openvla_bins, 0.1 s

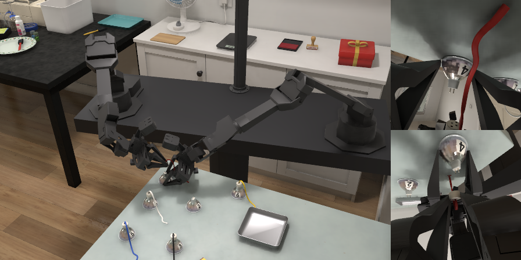R -98 103 1323, 79 40 46, -23 -50 83, 16. L -97 159 1371, -69 56 45, -8 56 -82, 48. Camera 914, -3 -83 -56

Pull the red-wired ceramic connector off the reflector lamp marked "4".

128 127 128 128 128 128 23 128 128 128 129 128 128 148
